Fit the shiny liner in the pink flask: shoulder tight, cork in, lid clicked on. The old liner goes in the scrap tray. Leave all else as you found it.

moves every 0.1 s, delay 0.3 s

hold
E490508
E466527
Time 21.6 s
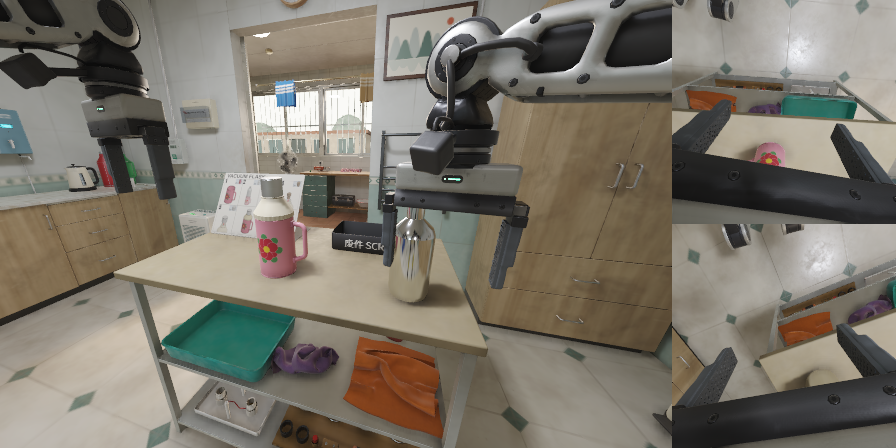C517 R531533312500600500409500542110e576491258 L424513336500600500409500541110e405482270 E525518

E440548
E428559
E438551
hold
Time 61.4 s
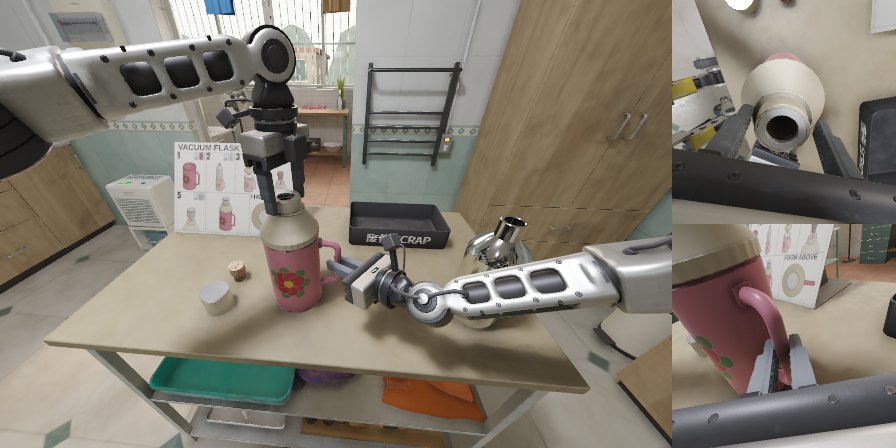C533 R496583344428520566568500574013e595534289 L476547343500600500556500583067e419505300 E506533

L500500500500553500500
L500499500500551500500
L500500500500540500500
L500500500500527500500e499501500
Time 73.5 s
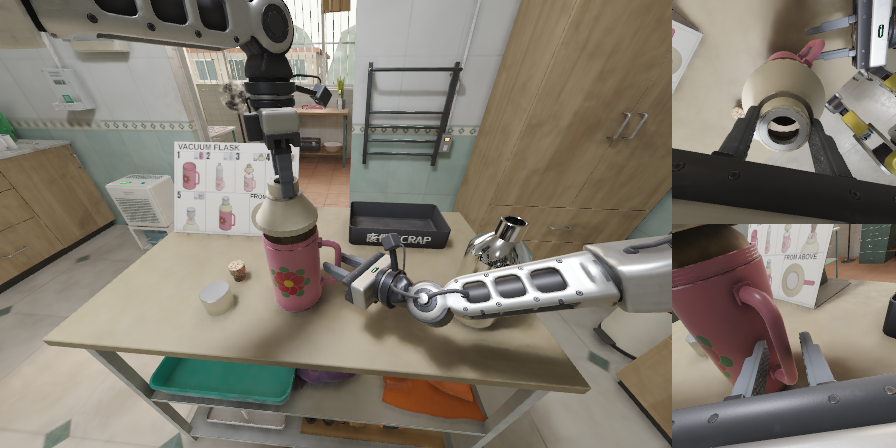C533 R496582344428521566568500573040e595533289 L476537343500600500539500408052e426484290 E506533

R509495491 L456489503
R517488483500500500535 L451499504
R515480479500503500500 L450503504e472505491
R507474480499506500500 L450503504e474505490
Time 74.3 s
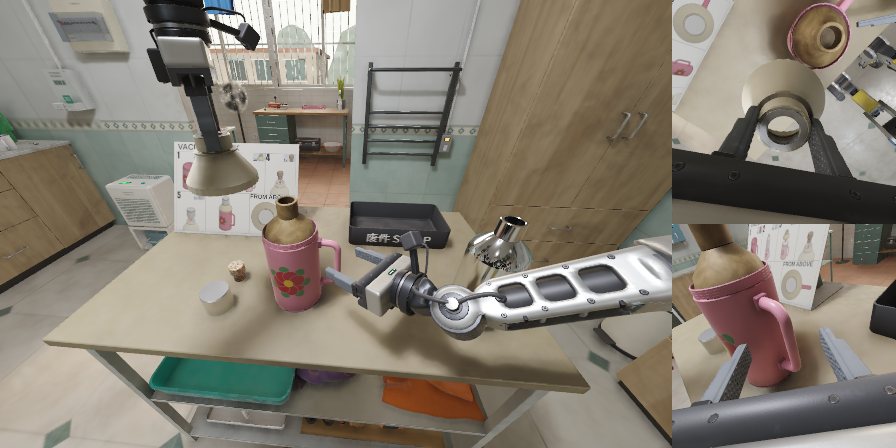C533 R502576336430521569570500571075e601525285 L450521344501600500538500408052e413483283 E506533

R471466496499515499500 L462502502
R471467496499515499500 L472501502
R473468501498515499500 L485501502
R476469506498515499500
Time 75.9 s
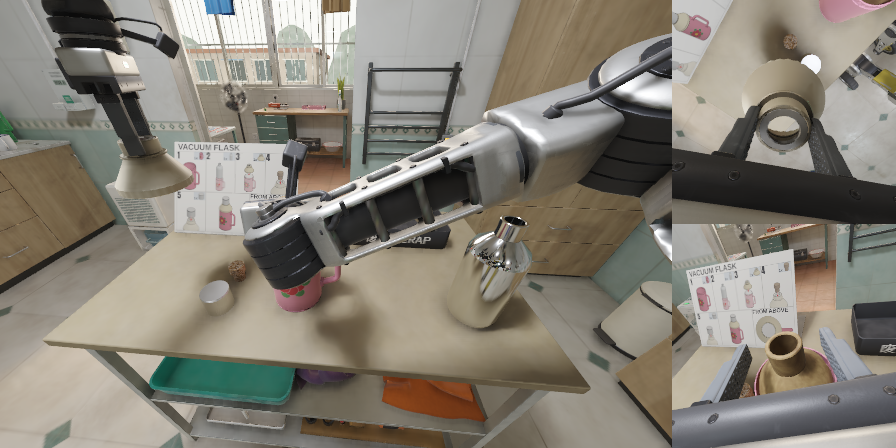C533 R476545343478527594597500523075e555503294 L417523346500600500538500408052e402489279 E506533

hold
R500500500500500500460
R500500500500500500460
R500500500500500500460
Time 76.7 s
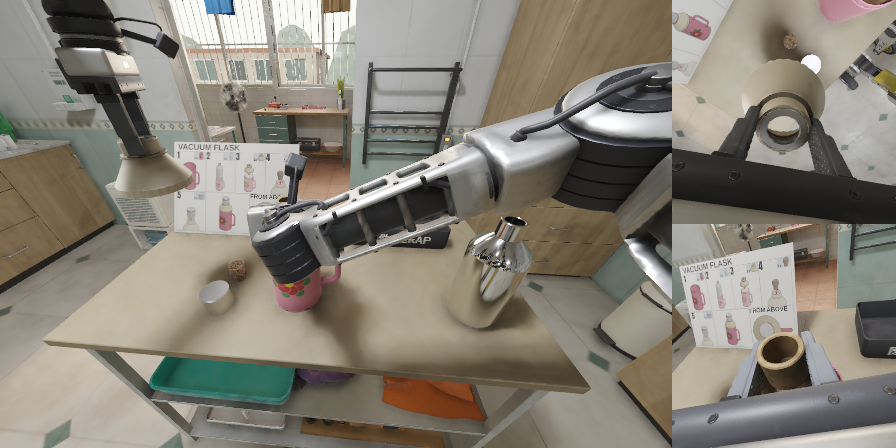C533 R475550349478527594597500523039e553507296 L417523346500600500538500408052e402489279 E506533

R500484500
R500467500
R500454500
R500448500
R500446500e505473486
R500446500
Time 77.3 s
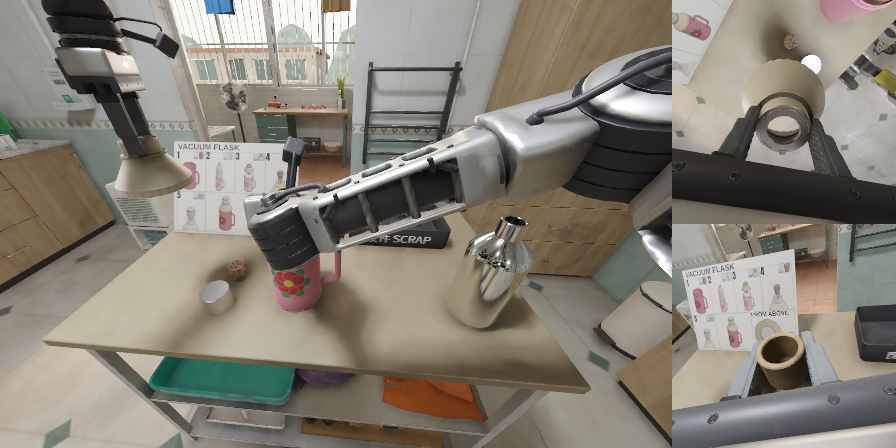C533 R474544349478527594597500523039e554504295 L417523346500600500539500408052e402489279 E506533

R500446500
R500447500
R505449504
R512455510501501500500
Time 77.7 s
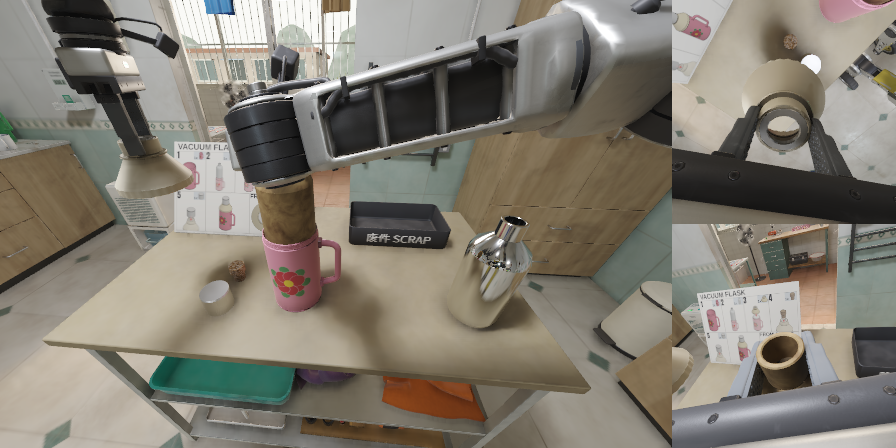C533 R475524349478528594597500523039e557493289 L417523346500600500538500408052e402489279 E506533

R524473522501503500500
R534491531501505501500
R540503536501506500500
R540507535500506500500e517508503
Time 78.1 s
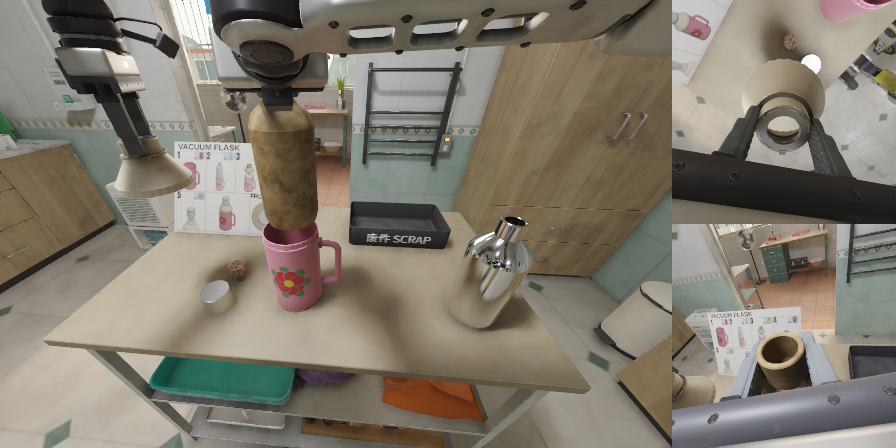C533 R477499352479527594598500522039e559486284 L417523346500600500538500408052e402489279 E506533

R538510534500506500500
R538512533500505500500
R538516533500505500500
R537518532500506500500
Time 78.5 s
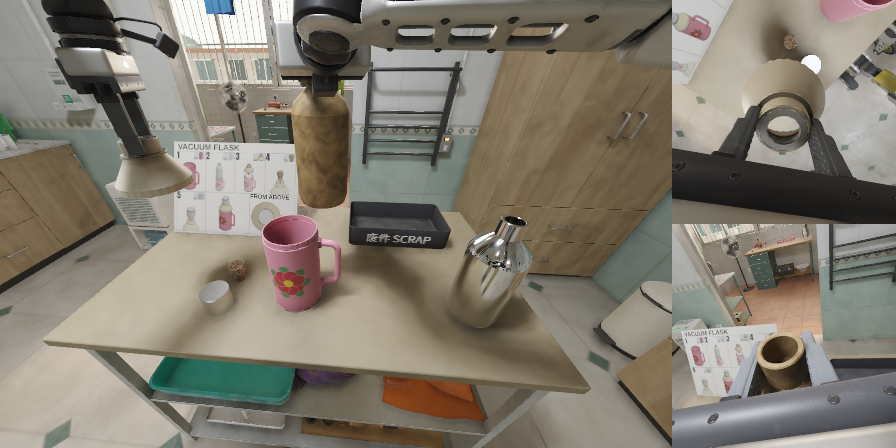C533 R491498365485526595599500515039e567489286 L417523346500600500538500408052e402489279 E506533

R535521531500506500500
R535523530500505500500
R536524530499505500500
R535523530499505500500
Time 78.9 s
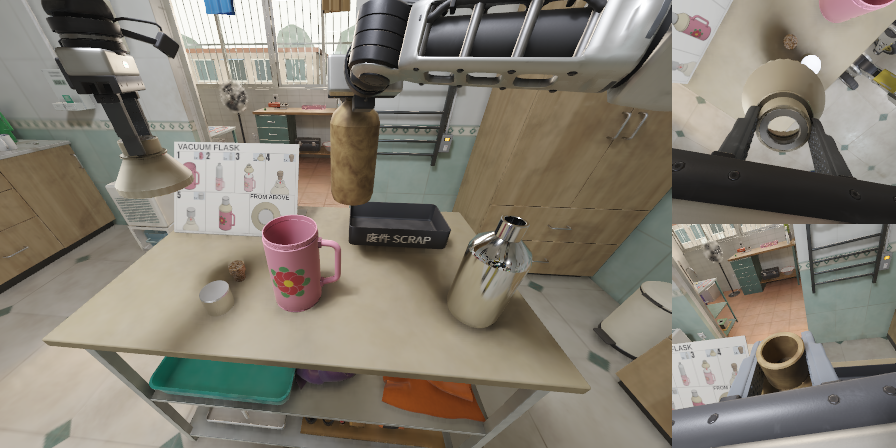C533 R507504380493526596600500507039e572496289 L417523346500600500538500408052e402489279 E506533

R535523530500505500500
R535523530500506500500
R534523530500506500500e493516507
R531522528500505500500
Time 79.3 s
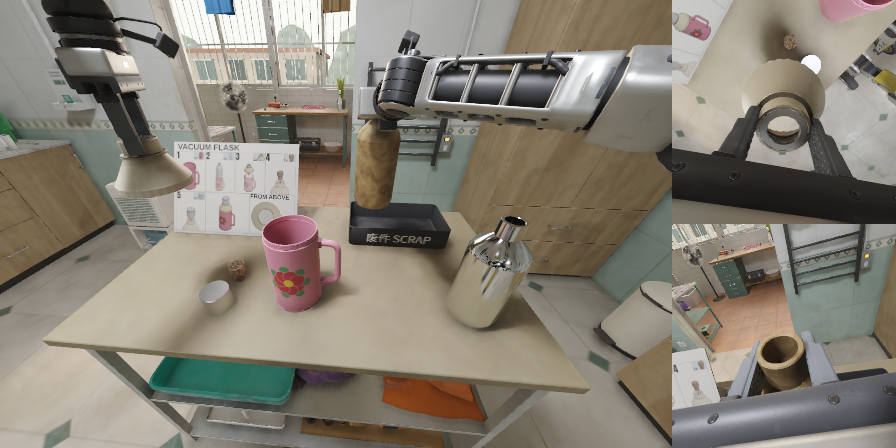C533 R525516396502527596600500498039e575504292 L417523346500600500538500408052e402489279 E506533

R525517522500504500500
R519512516
R509505508500501500500
hold
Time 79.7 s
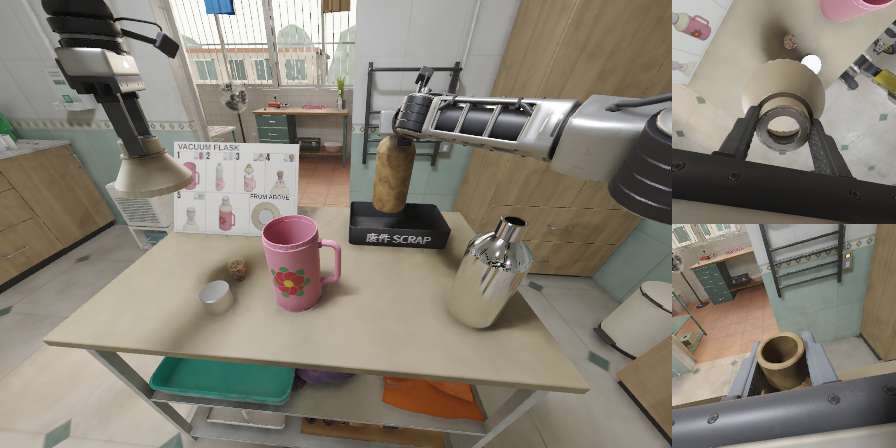C533 R540527410510526596599500489039e572512295 L417523346500600500538500408052e402489279 E506533

hold
hold
hold
hold
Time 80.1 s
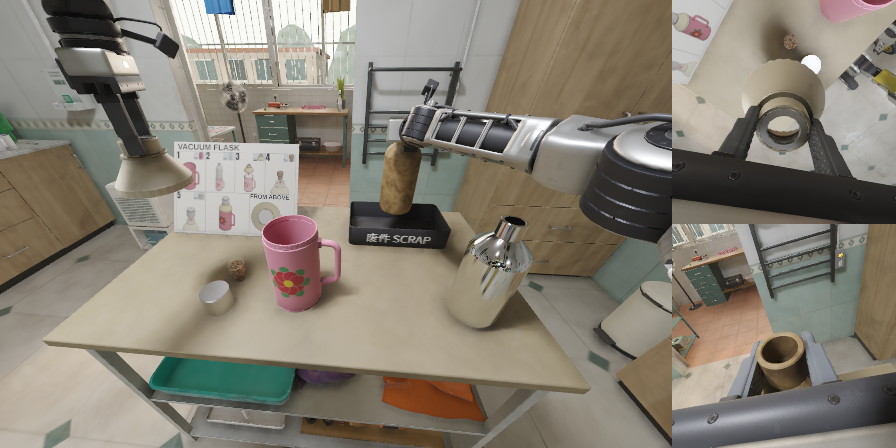C533 R545531414513526596599500487039e570516297 L417523346500600500538500408052e402489279 E506533

R499498499
hold
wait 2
R500513500
R500528500
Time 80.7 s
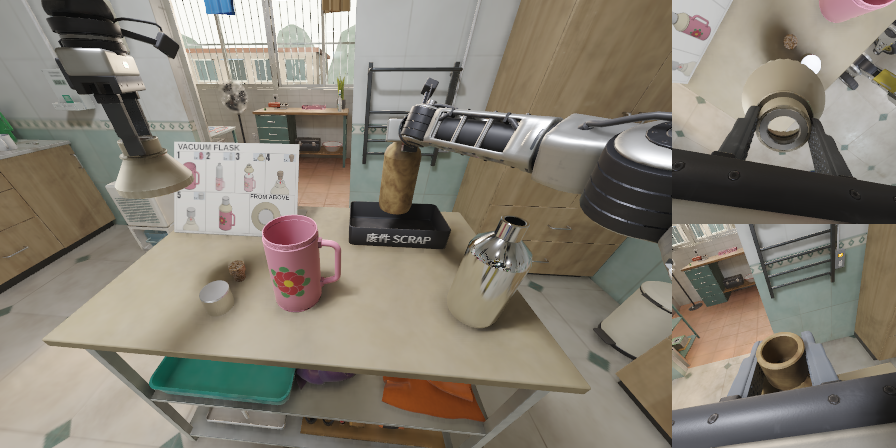C533 R545530414513526596599500487039e570516297 L417523346500600500538500408052e402489279 E506533

R500537500
R501536499
R501530499499500500500
R500521499
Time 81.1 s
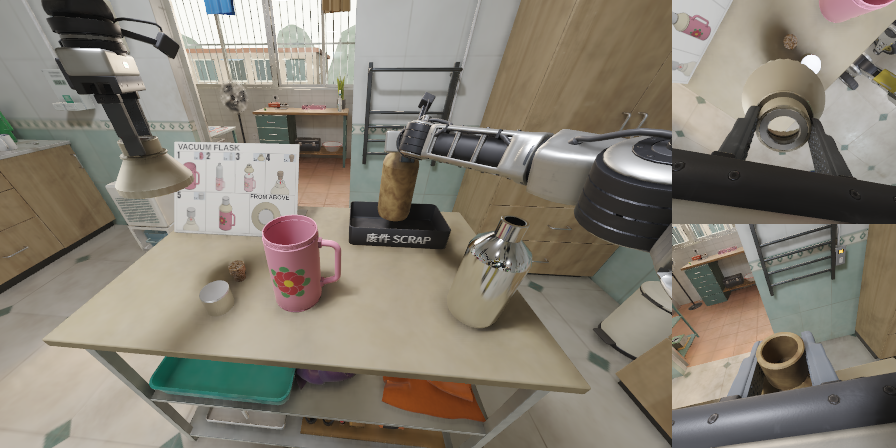C533 R545537414513526596599500487039e571519297 L417523346500600500538500408052e402489279 E506533

R500513499
R499509499
R500504500
hold
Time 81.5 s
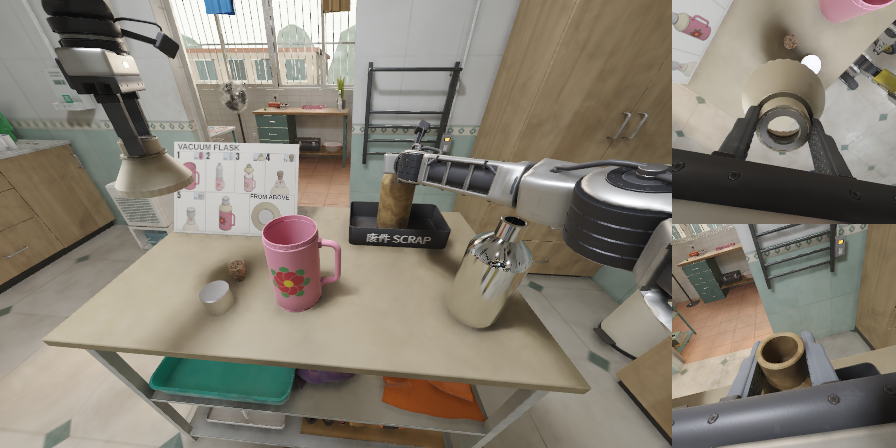C533 R545551414513527595599500487039e571525298 L417523346500600500538500408052e402489279 E506533

hold
R500501500500500500536
hold
hold
hold
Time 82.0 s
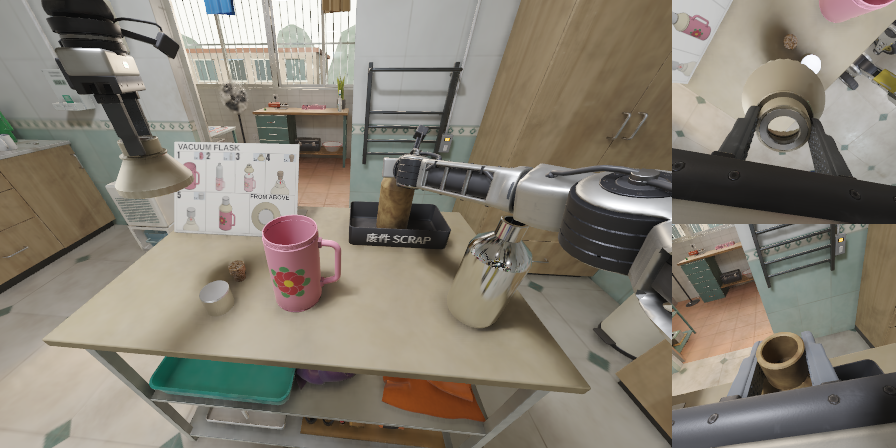C533 R545552414513527595599500487039e571527298 L417523346500600500538500408052e402489279 E506533

R499493494
R498481484e516481494
R499472474
R501469466500501500500
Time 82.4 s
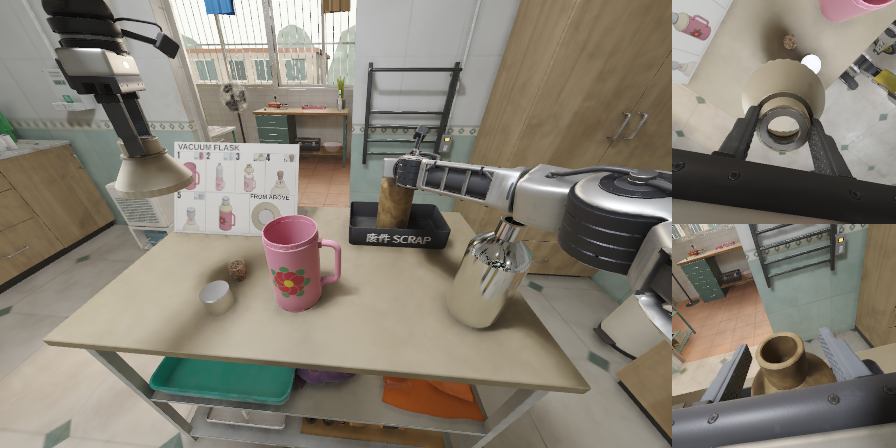C533 R545553414513527595599500487075e571527298 L417523346500600500538500408052e402489279 E506533

R506474460500504500500
R513484455500509500500
R518491453500511500500
R520495452500511500500e522487484
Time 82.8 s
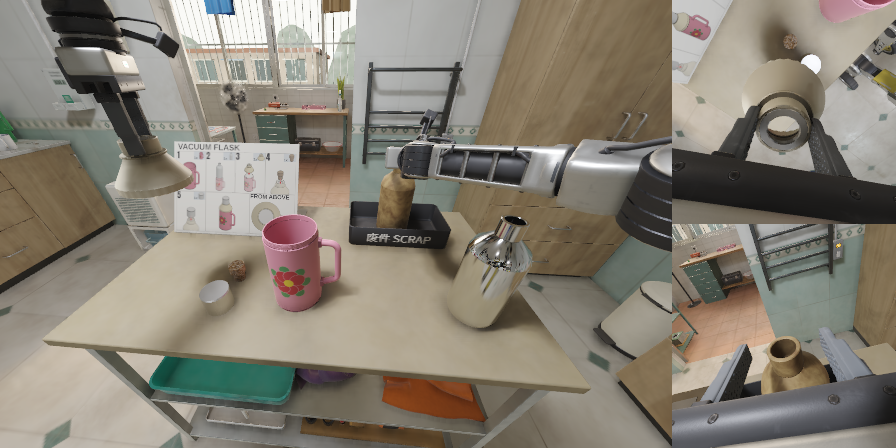C533 R545542404513527596599500486075e581517294 L417523346500600500539500408052e402489279 E506533

R521497451500512500500
R522498451499512500500
R522498452499512500500
R522498451500512500500
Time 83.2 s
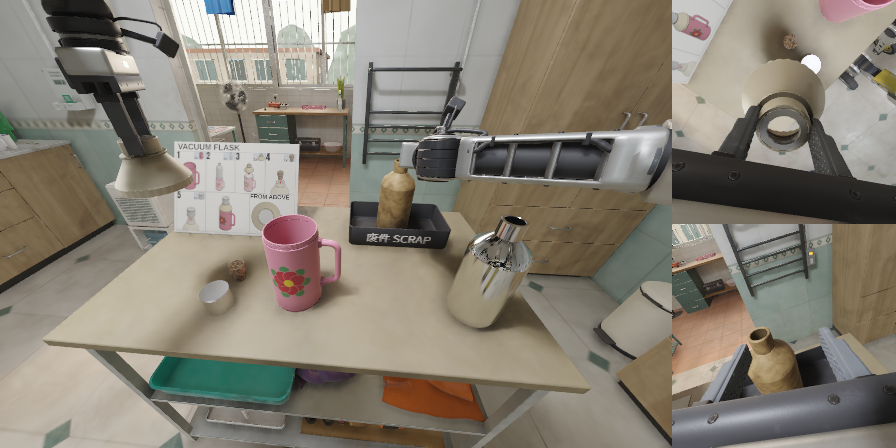C533 R552537383526526593596500473075e592511287 L417523346500600500538500408052e402489279 E506533

R521499451500512500500
R521500451499512500500e512494486
R520503451499510500500e512495485
R518507452500506500500
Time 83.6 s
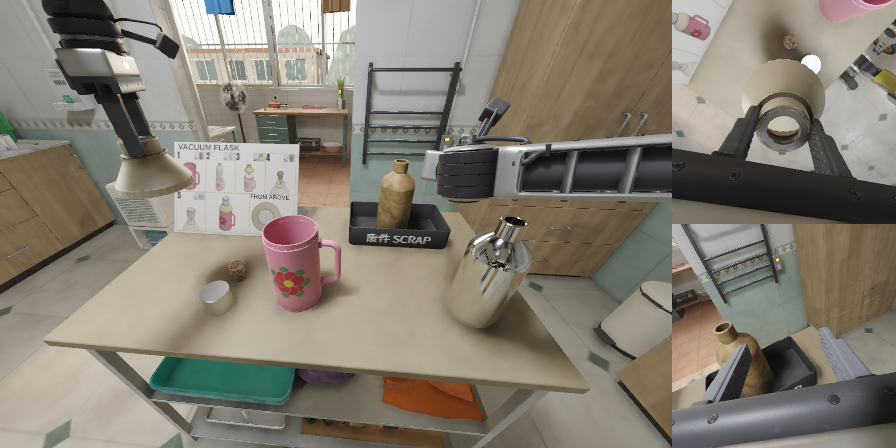C533 R562536362542526587590500457075e601508280 L417523346500600500538500408052e402489279 E506533

R515509457500503500500
R512510466
R507508478
R503504491
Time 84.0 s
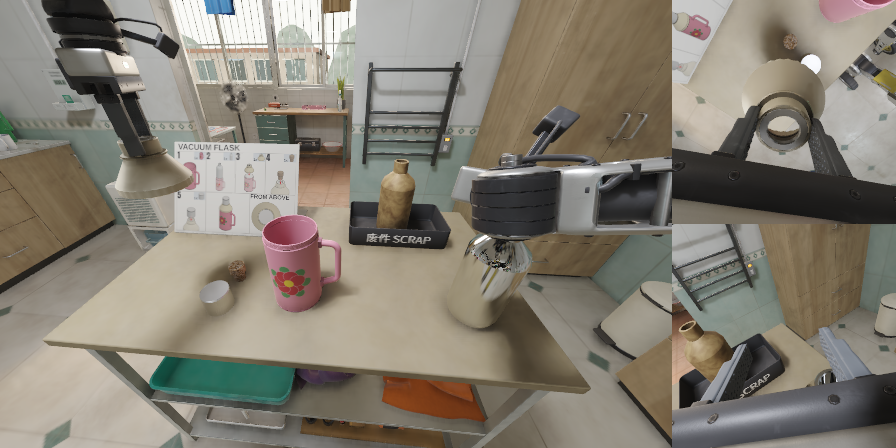C533 R570537340552526581584501446075e608507273 L417523346501600500539500408052e402489279 E506533

R501501498
hold
hold
hold
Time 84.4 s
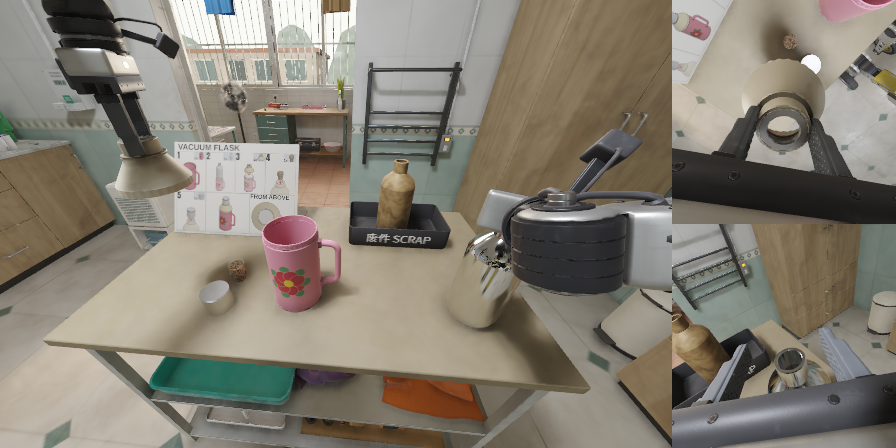C533 R573540330553527580583501445075e612509268 L417523346500600500538500408052e402489279 E506533

hold
R501501501
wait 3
R504514506
R509527513
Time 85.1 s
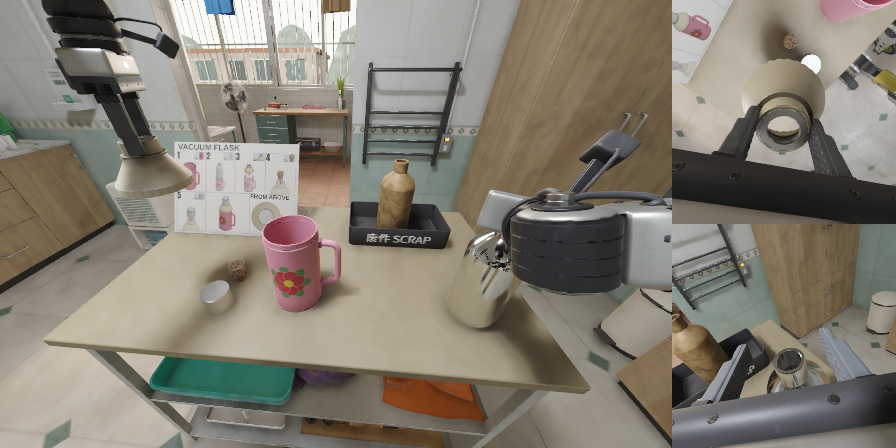C533 R574540330554527580583500444075e612509268 L417523346500600500538500408052e402489279 E506533

R511531515
R509527512
R504516506
R501505502
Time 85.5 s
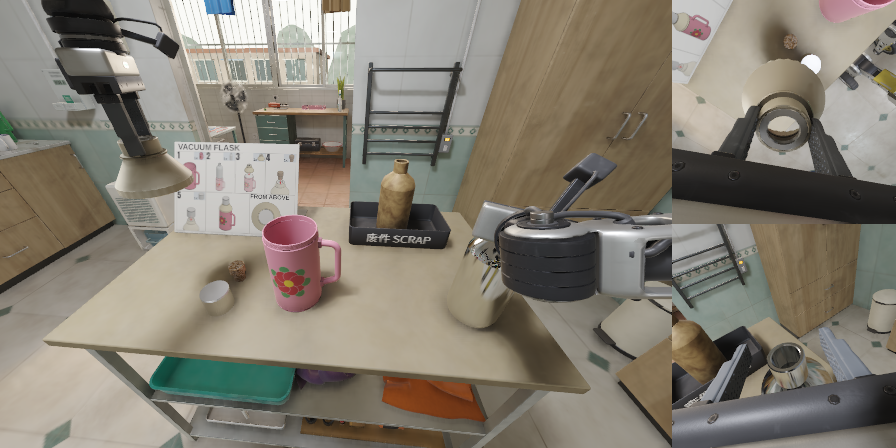C533 R576546333554527580583500444075e613512269 L417523346500600500538500408052e402489279 E506533

hold
R500499500500500500460
R500500500500500500460
R500500500500500500460
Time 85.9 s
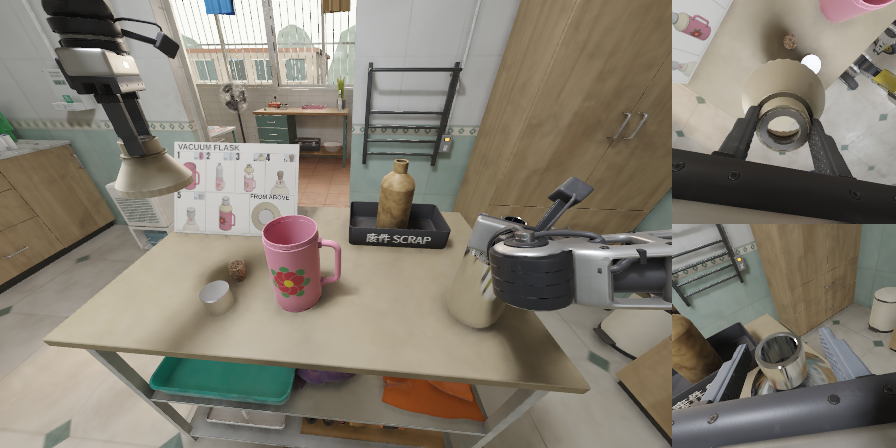C533 R578554337554527580583500444075e613516270 L417523346500600500538500408052e402489279 E506533

R500500500500500500483
R500497500
R499482500e499489496
R497465500e499481493
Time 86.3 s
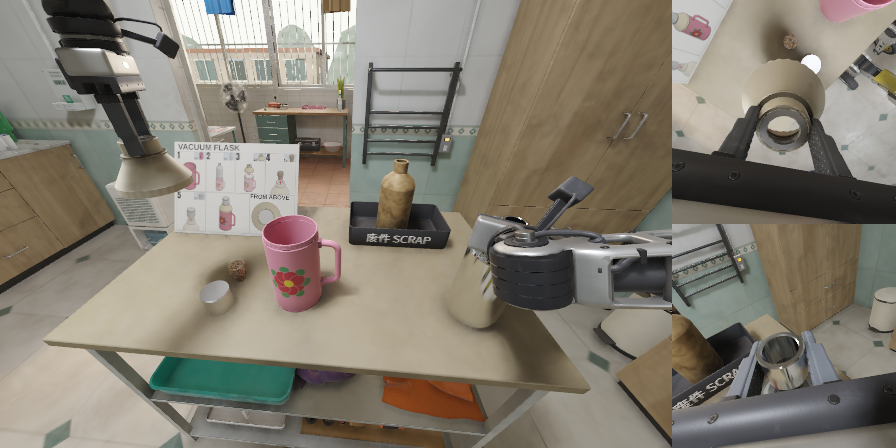C533 R578553337554526580583500444040e613516270 L417523346500600500538500408052e402489279 E506533

R486455501500497500500
R475454504500494500500
R464459506501491500500
R457465507501489499500
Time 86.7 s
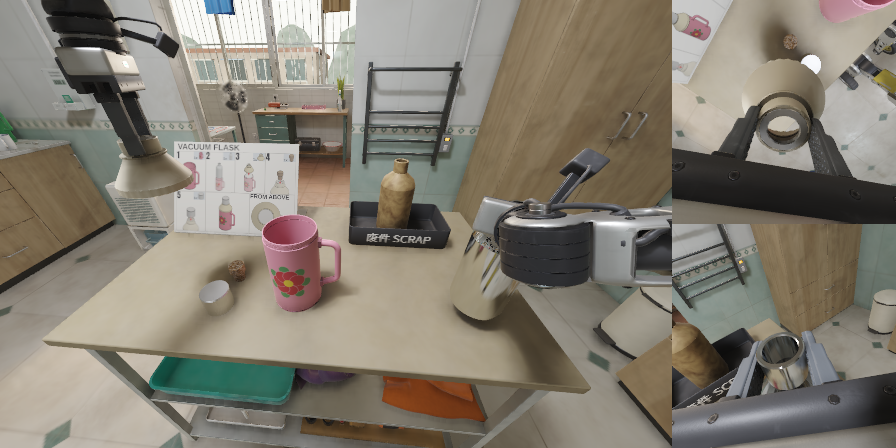C533 R577546337553527580583500444040e613512268 L417523346500600500539500408052e402489279 E506533

R454467507501488499500
R453468507501487500500e479480509
R453469507501487500500e479481507
R453468506501488500500e478483508
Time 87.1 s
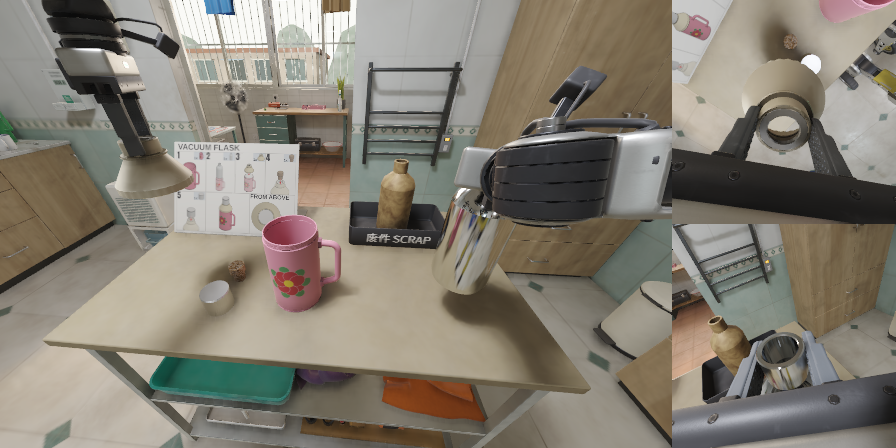C533 R560527339541527587590499457040e607503271 L417523346500600500538500408052e402489279 E506533

R453468506500488500500e477484508
R453469506501488500500e477485507
R451473507501487500500e475488508
R449477507500487500500e473490509
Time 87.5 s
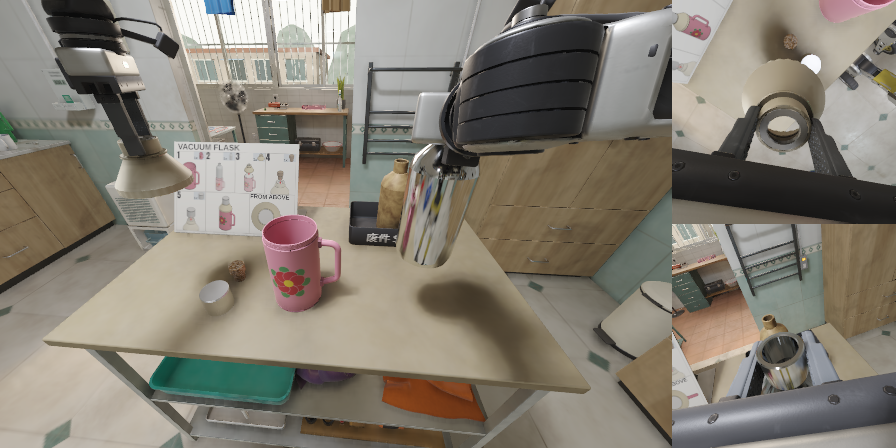C533 R539513342524527593597500475040e598495275 L417523346500600500538500408052e402489279 E506533

R447482506500488500500e471492510
R445487506501488500500e469495511
R444492507501487500500e469498512
R444497507500487500500
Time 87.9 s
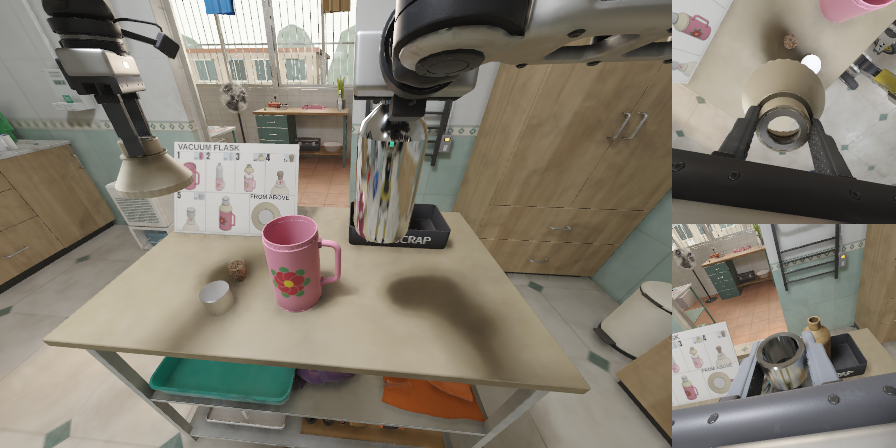C533 R520503344508527596600500491040e586489278 L417523346500600500538500408052e402489279 E506533

R445499506500488500500
R447500505501489500500
R455500504501490500500
R467500504500492500500
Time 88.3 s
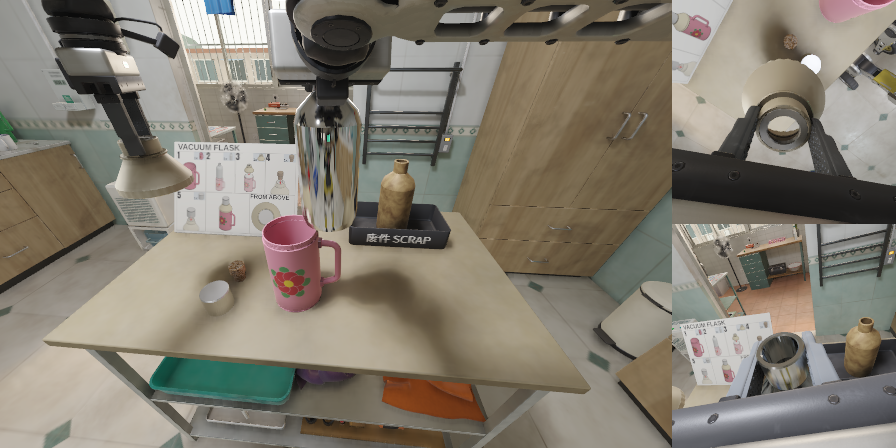C533 R492499347488527595599500512040e572488283 L417523346500600500538500408052e402489279 E506533

R484499502
R496500501
hold
R501500500
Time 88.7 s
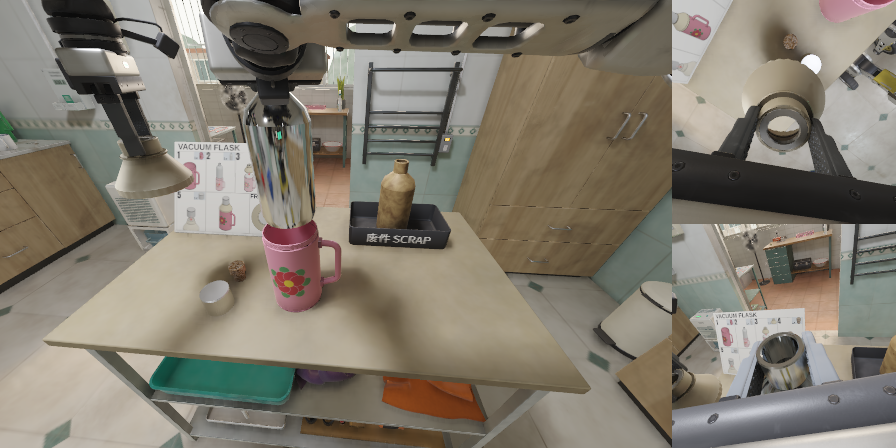C533 R474499349476527593597500525040e559490287 L417523346500600500538500408052e402489279 E506533

hold
hold
R501499499
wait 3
R501509500
R501518501
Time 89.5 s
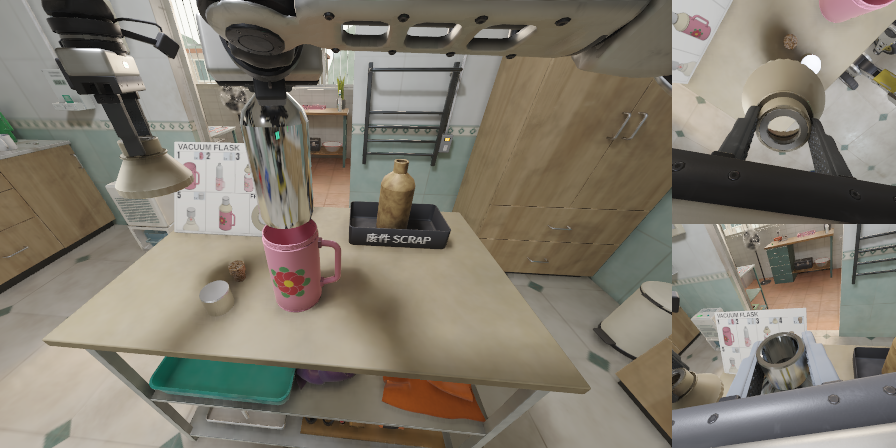C533 R474499349476527593597500525040e559490287 L417523346500600500538500408052e402489279 E506533

R501521501
R500520500
R500524499
R500529499e500509505
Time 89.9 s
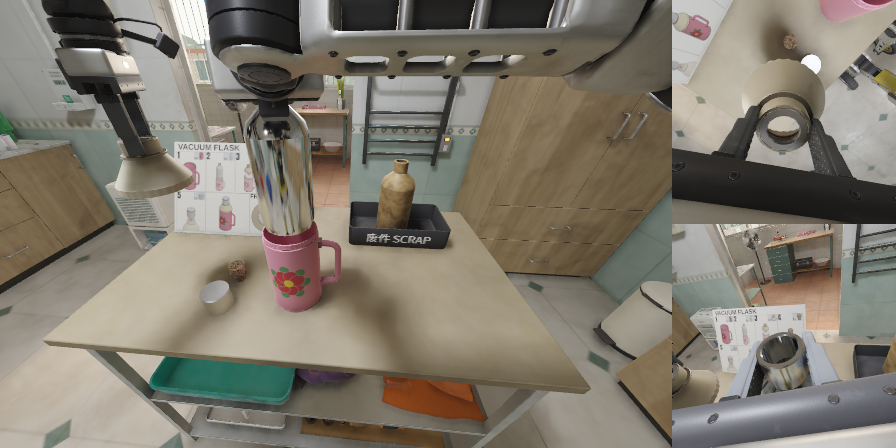C533 R474504349476526593597500525040e559491288 L417523346500600500538500408052e402489279 E506533

R500536499e499511506
R500541500
R500544500
R500543499
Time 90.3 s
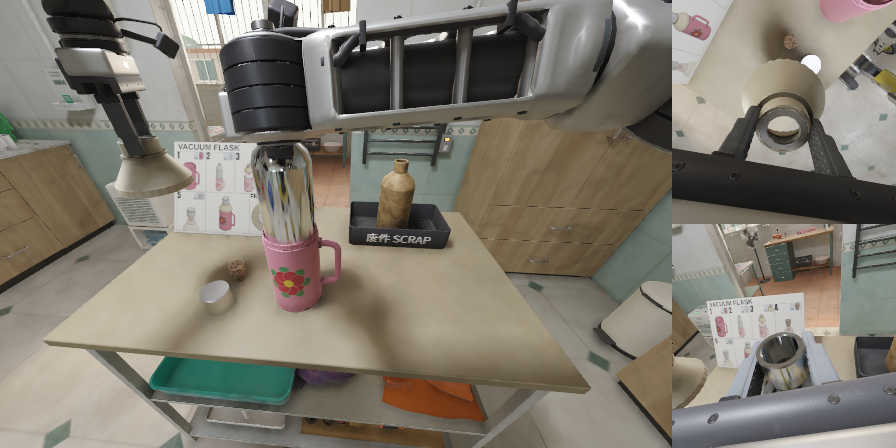C533 R474514349476526593597500525040e559495290 L417523346500600500539500408052e402489279 E506533

R500542499499500499500
R500540499
R500531499
R500521499
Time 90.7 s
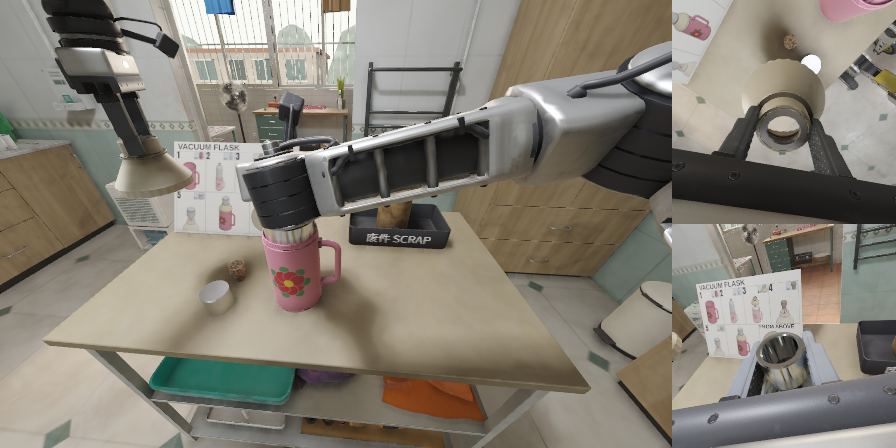C533 R474536349476526593597500525040e558504294 L417523346500600500538500408052e402489279 E506533

R501514500
R501510500
R500505500
hold
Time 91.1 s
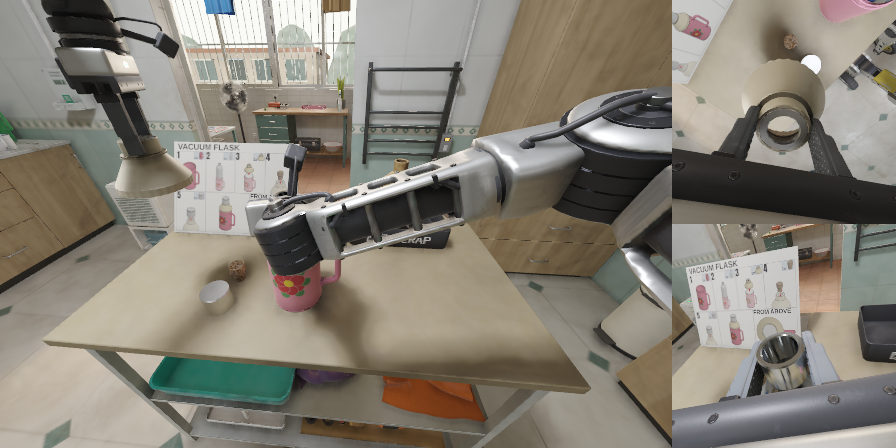C533 R474549349476527593597500525040e556511297 L417523346500600500538500408052e402489279 E506533

hold
R500501500500500501530
hold
R500501500500500500500
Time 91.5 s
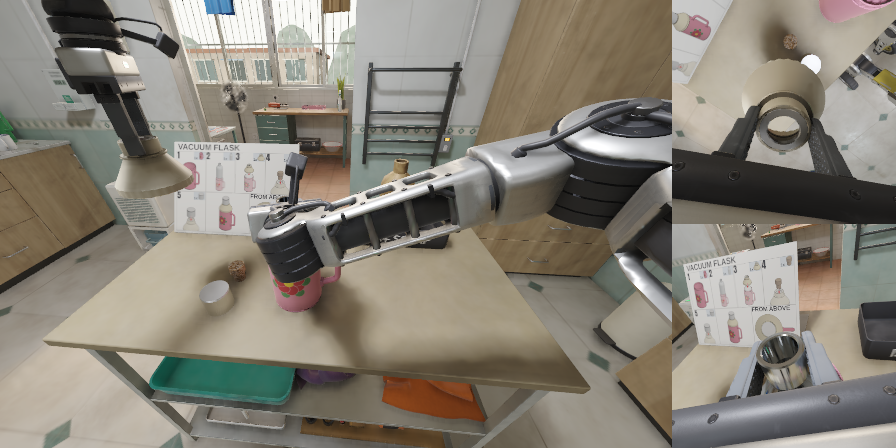C533 R474550349476527593597499525040e556513298 L417523346500600500538500408052e402489279 E506533

hold
R502497492 L508500499
R506492478 L523500498e507494501
R511490468500499500500 L538500497e512491502
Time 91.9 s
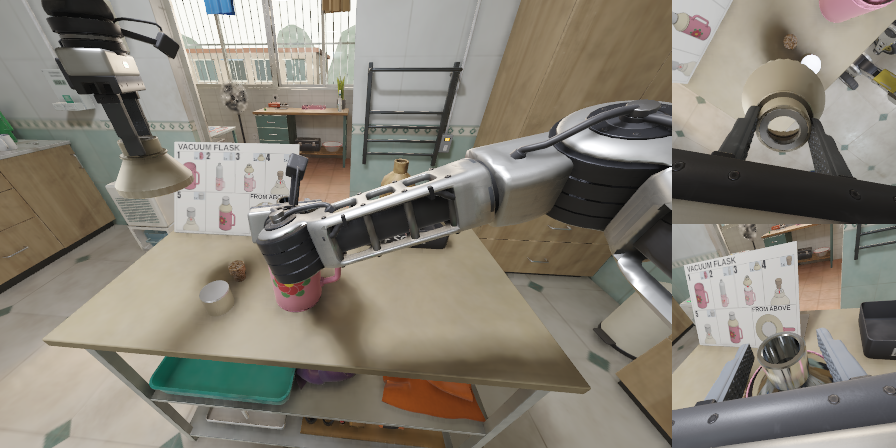C533 R474551349476527593597500525070e556513298 L417523346500600500538500408052e402489279 E506533

R517492464500498500500 L547500496e515491505
R524501471501494500500 L550500496e518491506
R532514484501489501500 L551501496e521492508
R537524494501486501500 L552501496e523492508
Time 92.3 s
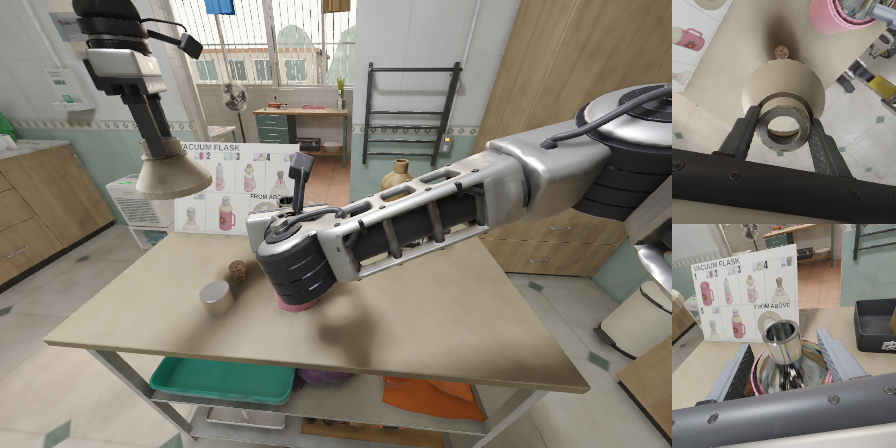C533 R478547339474527593596500527070e559510297 L429523345500600500539500408052e405487280 E506533

R538528497501485501500 L552501496e525493509
R537528496501484501500 L550501496e527494509
R537527496501484501500 L549501496e529495509
R533530498501484501470 L544501496e527496507
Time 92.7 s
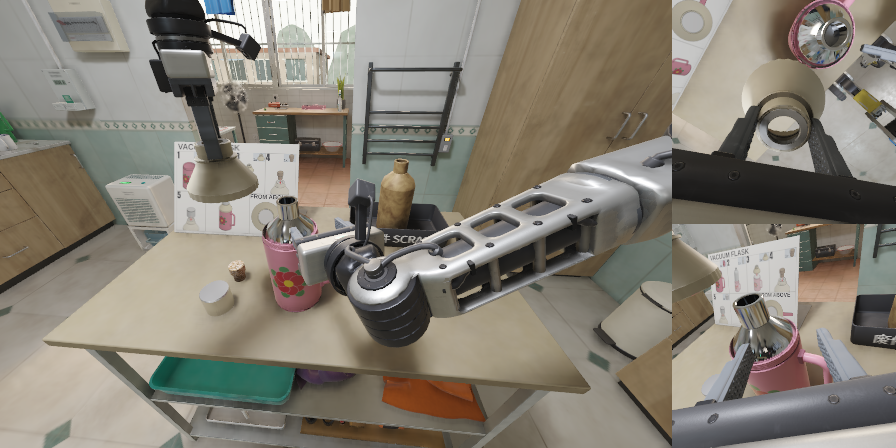C533 R492554333459525588590500543070e577511294 L452524344500600500539500408052e414483283 E506533

R525535500502484501500 L535501497
R513536502502486500500 L521500499
R501532503501489500500e509526494 L508500500
R496521503501492500500
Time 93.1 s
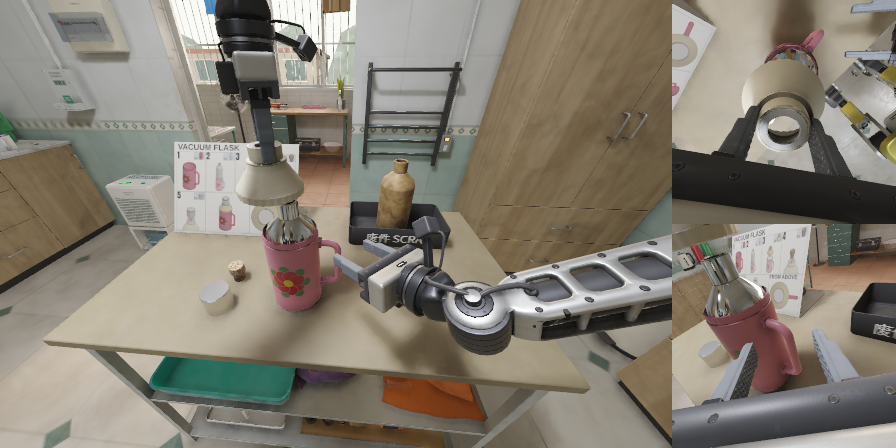C533 R507567332438522576578501563046e603522282 L472524342500600500539500408052e426481287 E506533

R497509501
L500499499
hold
hold
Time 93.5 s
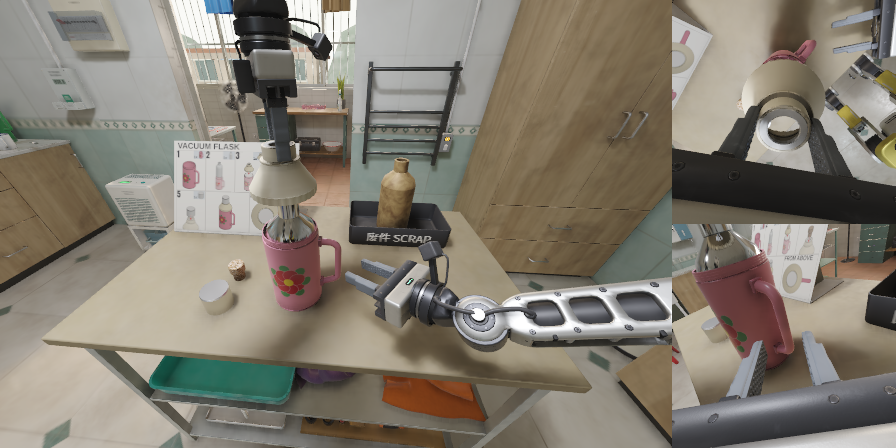C533 R509579333428521566567500574040e609533277 L476524342500600500539500408052e430481288 E506533

hold
hold
R499500501
hold
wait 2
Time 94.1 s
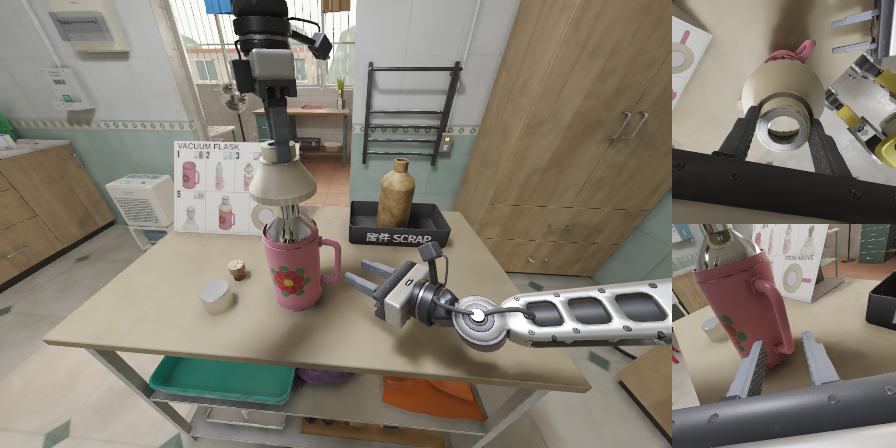C533 R508578333428521566567500574040e609534278 L476524342500600500539500408052e430481288 E506533

R492502507 L500510501
R484504514 L500521501
R481505518 L500526502e494503504
R481506518 L500525501
R483505516 L500523499
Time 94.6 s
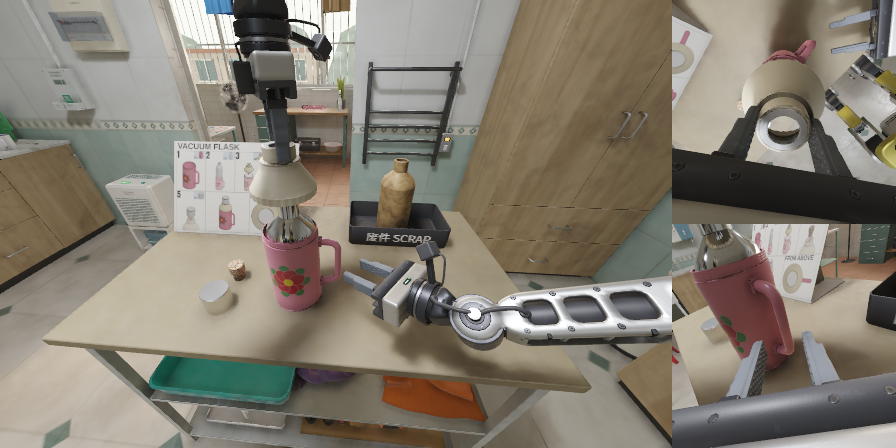C533 R507579334428521566567500574040e607534279 L476525342500600500538500408052e429481288 E506533

R486505513 L500521500
R492502507 L500512500
hold
hold
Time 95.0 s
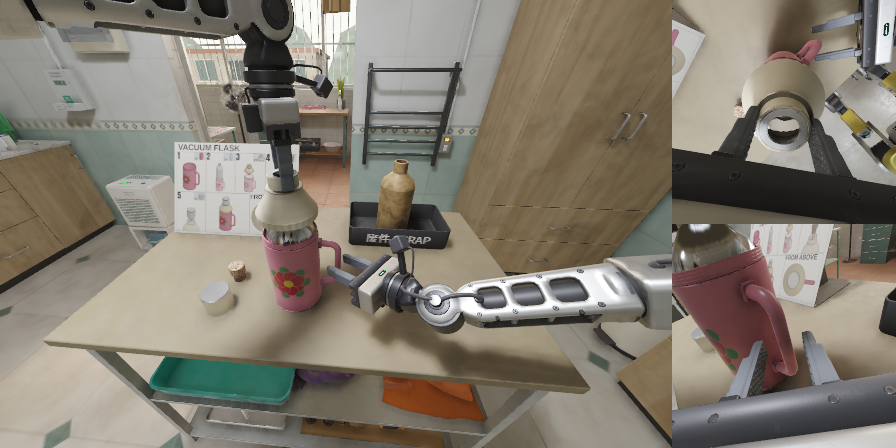C533 R499582341428521566567500574040e599537286 L476536343500600500538500408052e426484290 E506533

R500500500500500500460
L500500500
hold
hold
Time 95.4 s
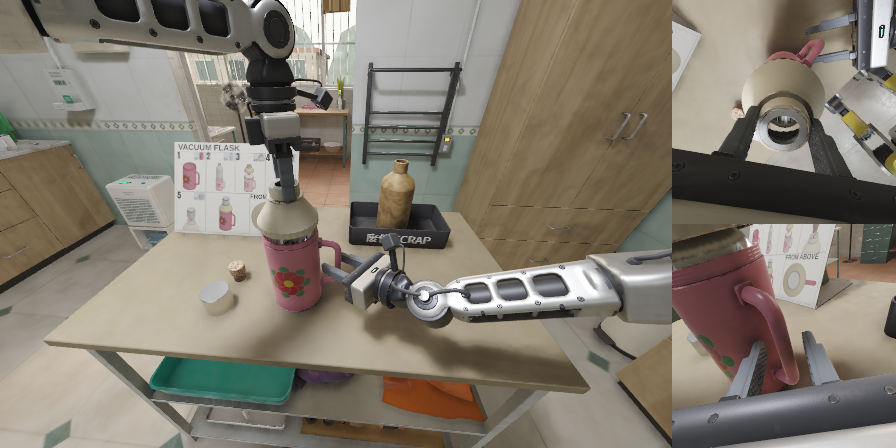C533 R496582343428521566567500574040e597537288 L476540342500600500539500408052e426485291 E506533

L500500500
L500503500
L500507500
L500509500
L500509500
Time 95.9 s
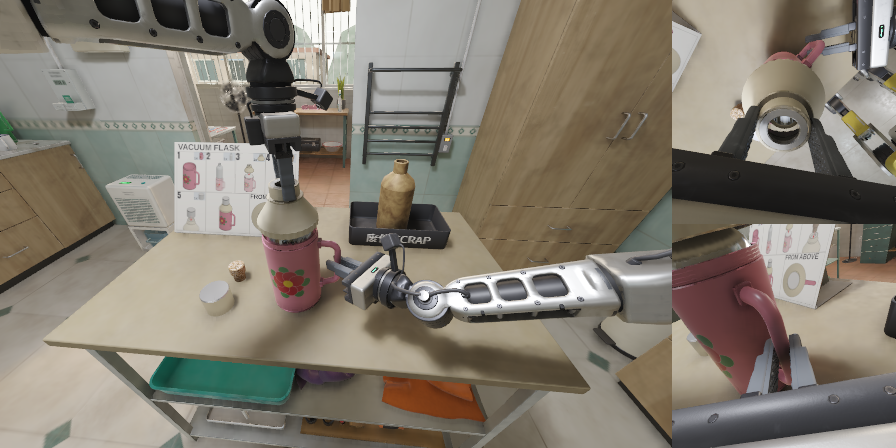C533 R496583343428521566567500574013e597538288 L476541342500600500539500408052e426485291 E506533

L500508500
L500507500500502500500
L500505500500514500500
L500503500500528500500e498504502
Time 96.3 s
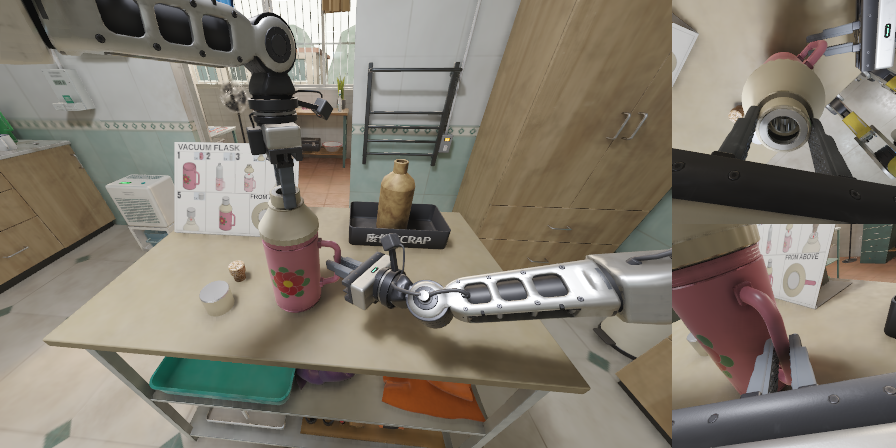C533 R496583343428521566567500574013e597538288 L476544342500600500539500408052e425486291 E506533

L500503500500541500500
L500503500500549500500
L500503501500553500500e495510506
L500503501500554500500
